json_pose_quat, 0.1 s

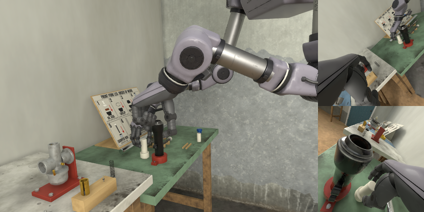R 479 -245 74, -1 5 -100, 71 70 3, 45, tips 15 16 124, 23 77 125, 5 77 125, -11 40 66, -27 38 60. L 426 204 249, 8 -4 -100, -75 66 -8, 34, tips 15 -13 112, 24 -80 113, 5 -43 74, -11 -40 66, -27 -37 59. Base. Camera 426 747 415, -3 -98 -18, -100 4 -6
{"right": {"position": [0.479, -0.245, 0.074], "rotation": [0.012, -0.384, -0.923, -0.020], "gripper": 0.045, "thumb": [0.015, 0.016, 0.124], "index": [0.023, 0.077, 0.125], "middle": [0.005, 0.077, 0.125], "ring": [-0.011, 0.040, 0.066], "little": [-0.027, 0.038, 0.060]}, "left": {"position": [0.426, 0.204, 0.249], "rotation": [0.027, -0.410, 0.911, -0.033], "gripper": 0.034, "thumb": [0.015, -0.013, 0.112], "index": [0.024, -0.080, 0.113], "middle": [0.005, -0.043, 0.074], "ring": [-0.011, -0.040, 0.066], "little": [-0.027, -0.037, 0.059]}, "base": [0.000, 0.000, 0.000]}

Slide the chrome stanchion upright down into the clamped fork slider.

{"right": {"position": [0.479, -0.248, 0.110], "rotation": [0.013, -0.384, -0.923, -0.021], "middle": [0.005, 0.076, 0.124], "ring": [-0.012, 0.040, 0.066], "little": [-0.027, 0.037, 0.060]}, "left": {"position": [0.440, 0.214, 0.271], "rotation": [0.018, -0.463, 0.886, -0.024], "thumb": [0.015, -0.013, 0.111]}}
